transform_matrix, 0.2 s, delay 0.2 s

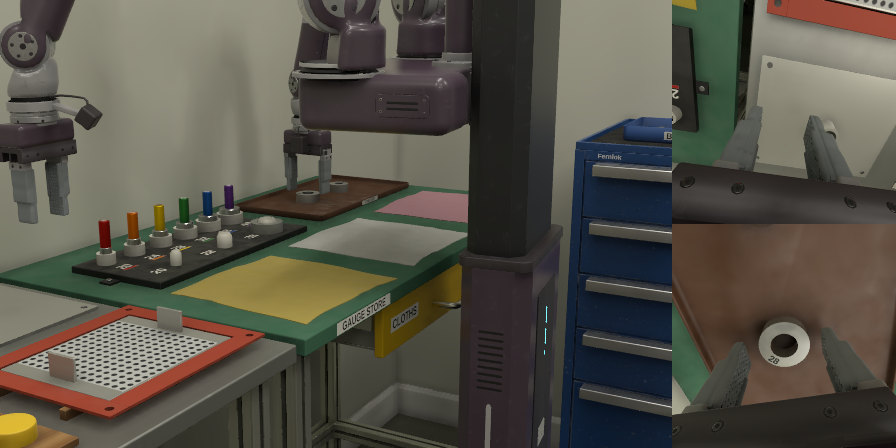R 400 -393 877, 1 0 -100, -99 10 -1, 73. L 409 410 990, -1 -1 -100, 11 99 -1, 44. Base. Camera -466 1356 1262, 40 -88 -23, -91 -41 -1
right matrix: -0.103 -0.995 0.006 0.400 -0.995 0.103 -0.001 -0.393 0.000 -0.006 -1.000 0.877; gripper: 0.073
left matrix: -0.994 0.110 -0.008 0.409 0.110 0.994 -0.009 0.410 0.007 -0.009 -1.000 0.990; gripper: 0.044
base: 0.000 0.000 0.000

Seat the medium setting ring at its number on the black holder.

right matrix: -0.112 -0.994 0.005 0.400 -0.994 0.112 -0.001 -0.393 0.001 -0.005 -1.000 0.862
